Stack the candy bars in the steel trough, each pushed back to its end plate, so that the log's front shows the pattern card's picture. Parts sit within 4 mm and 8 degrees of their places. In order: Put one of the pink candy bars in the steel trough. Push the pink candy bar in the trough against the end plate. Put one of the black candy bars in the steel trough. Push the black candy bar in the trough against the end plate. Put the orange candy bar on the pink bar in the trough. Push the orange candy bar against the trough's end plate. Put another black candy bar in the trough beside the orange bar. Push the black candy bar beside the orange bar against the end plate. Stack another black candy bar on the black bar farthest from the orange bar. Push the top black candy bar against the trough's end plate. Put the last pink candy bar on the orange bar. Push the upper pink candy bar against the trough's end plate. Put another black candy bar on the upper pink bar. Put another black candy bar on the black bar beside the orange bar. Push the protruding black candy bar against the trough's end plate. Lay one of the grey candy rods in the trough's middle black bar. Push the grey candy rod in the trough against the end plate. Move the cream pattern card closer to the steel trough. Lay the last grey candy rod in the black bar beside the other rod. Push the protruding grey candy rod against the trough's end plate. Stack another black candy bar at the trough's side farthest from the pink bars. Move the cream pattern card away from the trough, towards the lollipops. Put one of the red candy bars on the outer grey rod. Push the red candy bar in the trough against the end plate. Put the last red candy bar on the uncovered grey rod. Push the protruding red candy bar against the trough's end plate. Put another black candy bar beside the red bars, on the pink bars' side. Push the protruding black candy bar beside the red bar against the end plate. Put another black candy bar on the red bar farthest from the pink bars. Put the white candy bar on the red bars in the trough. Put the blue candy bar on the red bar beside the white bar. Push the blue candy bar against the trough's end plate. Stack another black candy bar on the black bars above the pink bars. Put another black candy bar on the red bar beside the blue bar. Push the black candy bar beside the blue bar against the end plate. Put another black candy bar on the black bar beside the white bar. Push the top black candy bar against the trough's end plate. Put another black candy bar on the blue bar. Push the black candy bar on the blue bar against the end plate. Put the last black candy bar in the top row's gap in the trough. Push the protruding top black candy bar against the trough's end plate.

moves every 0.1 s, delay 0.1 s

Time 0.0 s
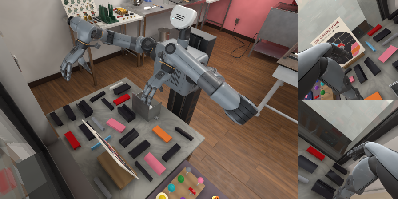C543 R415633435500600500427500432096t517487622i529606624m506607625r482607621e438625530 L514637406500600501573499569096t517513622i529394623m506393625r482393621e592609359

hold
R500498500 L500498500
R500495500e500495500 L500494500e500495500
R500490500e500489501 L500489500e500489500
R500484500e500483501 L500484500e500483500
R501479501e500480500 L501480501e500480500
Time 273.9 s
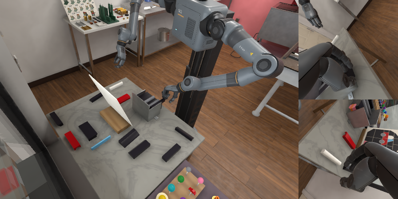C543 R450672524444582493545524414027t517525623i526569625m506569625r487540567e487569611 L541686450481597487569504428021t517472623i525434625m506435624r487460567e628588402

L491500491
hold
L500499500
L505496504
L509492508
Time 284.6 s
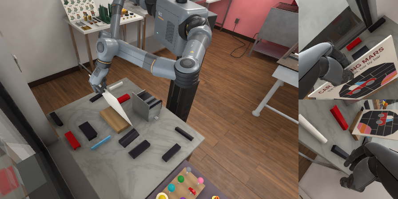C543 R419672507444582493545524414027t517525623i526569625m506569625r487540567e457569594 L451640416523595521569469565000t516460623i524445624m506446624r487459563e540587382

Lr500500497
hold
L500499500r500499497
L504498504
L508496508
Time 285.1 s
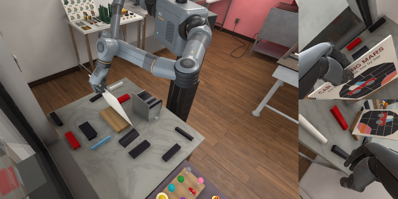C543 R419672507444582493545524414027t517525623i526569625m506569625r487540567e457569594 L451640416523595521569469565000t516460623i524445624m506446624r487459559e540587382

L513494512500499501500r500499499
L515493515
L512493512e504495498
L507493507e501494499
L503489503
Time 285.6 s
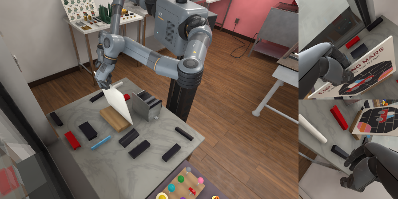C543 R419672507444582493545524414027t517525623i526569625m506569625r487540567e457569594 L457637422522595521569470566000t516460623i524445624m506446624r487458557e543586381

L501485501
L501479500
L501475498
L502478494
L502484489
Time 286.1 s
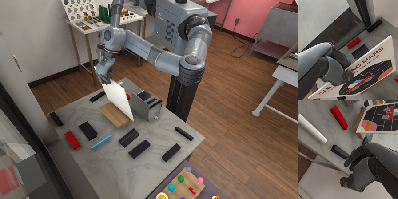C543 R419672507444582493545524414027t517525623i526569625m506569625r487540567e457569594 L458629422522595521569470566000t516460623i524445624m506446624r487458557e543582380

L503490482
L505494477
L506498476
L506498476
L505499476
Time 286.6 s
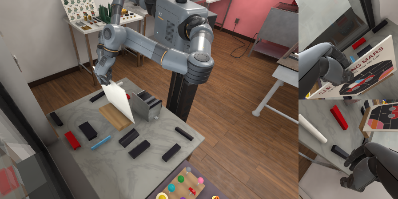C543 R419672507444582493545524414027t517525623i526569625m506569625r487540567e457569594 L460624412522595521569470566000t516460623i524445624m506446624r487458557e550579379

L505498476
L505498477
L505498476e512491498
L505499476
L506498476
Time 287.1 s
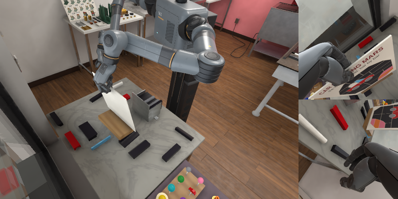C543 R419672507444582493545524414027t517525623i526569625m506569625r487540567e457569594 L462625399522595521569469566000t516460623i524445624m506446624r487458557e557576377

L506498476
L505498476
L505499477
L505498476t506471486r500499499
L505498477
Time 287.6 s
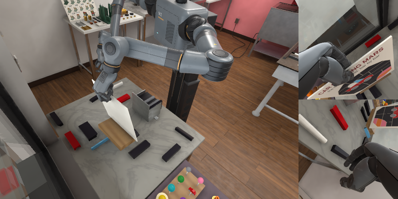C543 R419672507444582493545524414027t517525623i526569625m506569625r487540567e457569594 L465625385522595521569469566000t516460623i524445624m506446624r487458557e563574377

L505498476
L506498476
L506498476
L505498477
L505498477
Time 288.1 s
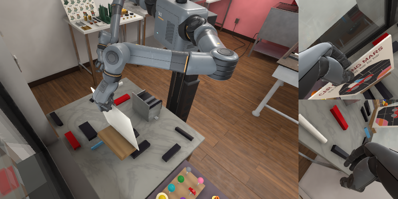C543 R419672507444582493545524414027t517525623i526569625m506569625r487540567e457569594 L468625372522595522569469566000t517460624i524445624m506446624r486457556e567573377

L505498477
L505498477
L505498476
L506498476
L506498476
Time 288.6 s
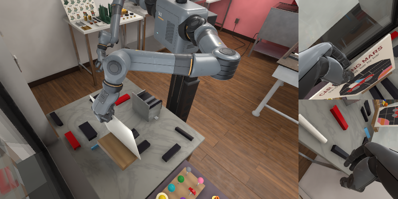C543 R419672507444582493545524414027t517525623i526569625m506569625r487540567e457569594 L471624358522595522569469566000t517460624i524445624m506446624r486457556e568572377

L505498477
L505498477
L505499478e497497500
L504502482
L503505487
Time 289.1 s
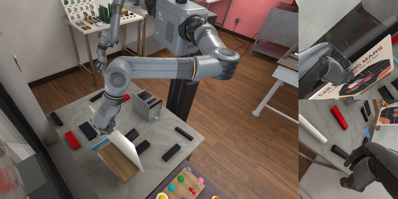C543 R419672507444582493545524414027t517525623i526569625m506569625r487540567e457569594 L473625345522595522569469566000t517460624i524445624m506446624r486457556e567572377

L501509493
L501511497
L501511499
L501509500
L500504501
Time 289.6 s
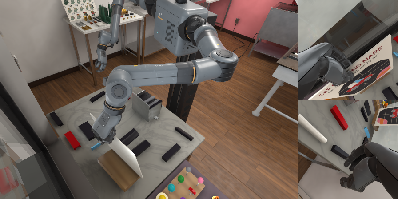C543 R419672507444582493545524414027t517525623i526569625m506569625r487540567e457569594 L474631341522595521569469566000t517460624i524445624m506446624r486457556e567574377

Lt504471486i499515493
hold
hold
hold
L501498501
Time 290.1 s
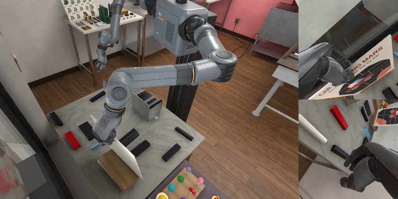C543 R419672507444582493545524414027t517525623i526569625m506569625r487540567e457569594 L474632341522595522569469566000t517460624i524445624m506446624r486457556e567575377

L501497501
L501497501
hold
hold
L500503501500502499500
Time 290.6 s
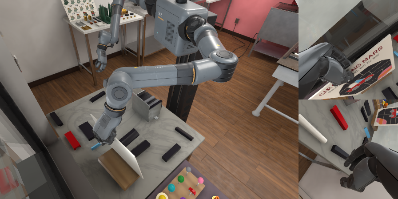C543 R419672507444582493545524414027t517525623i526569625m506569625r487540567e457569594 L474632341522595521569470566000t517460624i524445624m506446624r486457556e567575377

L500509501500504499500
L500511502500504499500
L500510502500503500500
L500507500500502500500
L499503499500502500500
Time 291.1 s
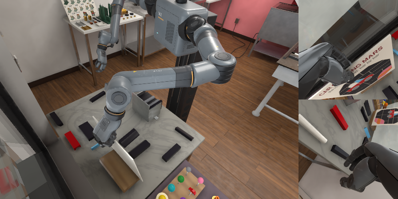C543 R419672507444582493545524414027t517525623i526569625m506569625r487540567e457569594 L474637341524595520572469562000t517460623i524445624m506446624r486457556e566576377

L496500497
L494500495
L492501493
L491501492
L491501492
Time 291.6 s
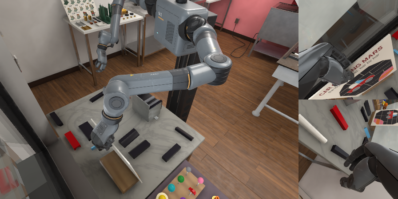C543 R419672507444582493545524414027t517525623i526569625m506569625r487540567e457569594 L472639339524595520573469561000t517460623i524445624m506446624r486457556e563579377

L491501492
L493500494
L495500496
L498499498
hold
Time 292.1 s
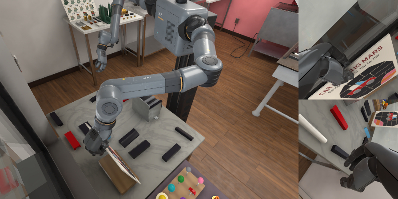C543 R419672507444582493545524414027t517525623i526569625m506569625r487540567e457569594 L467640335524595520573469561000t517460623i524445624m506446624r486457556e556581378

hold
L500499500t502485495i499508497m500506497
L500500500t499500500i500501500m500501500
Lt500501500i500499500m500499500
Lt500501500i500498500m500498500
Lt500501499i500498499m500498499
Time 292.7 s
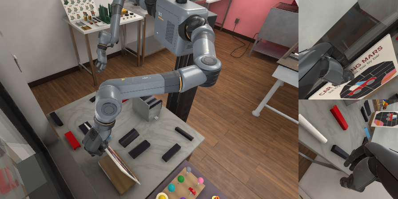C543 R419672507444582493545524414027t517525623i526569625m506569625r487540567e457569594 L467640335524595520573469561001t516462624i524444625m506445625r486457556e556581378

Lt500502500i500498500m500497500
Lt500509500i501491500m500491500r500502504
Lt500514500i501484500m500485500r500503506
Lt500514500i502482499m500486500r500502507
Li501491500m500492500r500501506
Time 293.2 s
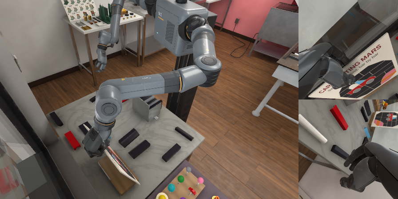C543 R419672507444582493545524414027t517525623i526569625m506569625r487540567e457569594 L467640335524595520573469561018t516470624i525435625m506435625r487459559e556581378

Li500499500r500500505
hold
Li500503500
hold
hold
hold
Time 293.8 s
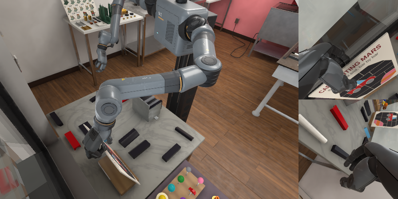C543 R419672507444582493545524414027t517525623i526569625m506569625r487540567e457569594 L467640335524595520573469561034t516479624i526428624m506428625r487459567e556581378

hold
hold
L500500499
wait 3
L498492499
L496484497
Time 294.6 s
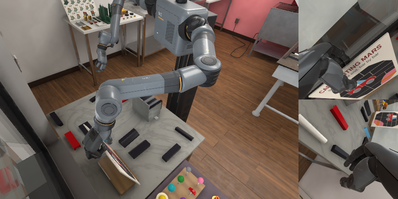C543 R419672507444582493545524414027t517525623i526569625m506569625r487540567e457569594 L467640334524595520573469561034t516479624i526428624m506428625r487459567e556581378

L495478496
L494475496
L495475495
L495478496
L497487498
